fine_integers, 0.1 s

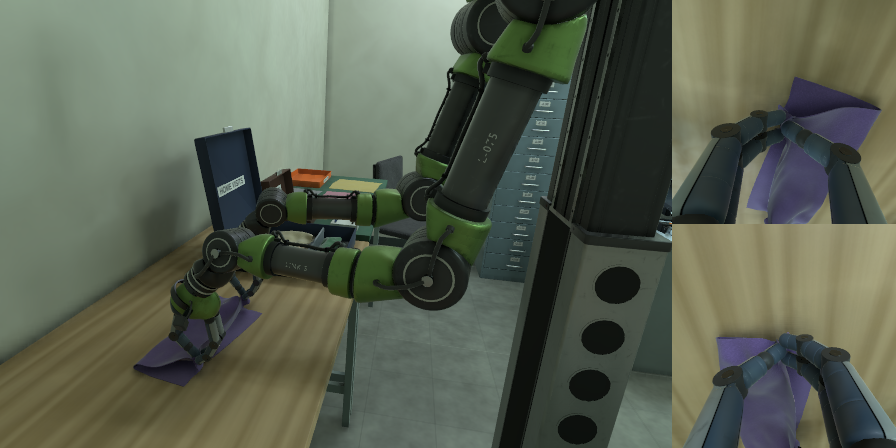R 581 -116 861, -1 2 -100, -100 -1 1, 0, tips 0 -6 145, 12 3 146, -12 3 146. L 576 140 858, 2 -2 -100, 100 6 1, 0, tips 0 6 141, 12 -6 144, -12 -6 144. Base. Camera 219 775 1356, 15 -94 -31, -98 -17 5
58102,-11567,86099,-22256,22090,372,0,0,-607,14500,1151,339,14591,-1152,294,14648,57573,13958,85818,21370,22722,-9,0,0,576,14116,1151,-625,14424,-1151,-632,14424,0,0,0

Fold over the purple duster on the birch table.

58493,-11451,86990,-22093,22119,166,0,0,2367,12515,1152,-1846,13303,-1152,-2225,13222,58111,14004,86709,21422,22560,158,0,0,-1418,12908,1151,1184,13503,-1152,1172,13497,-2,-23,-1
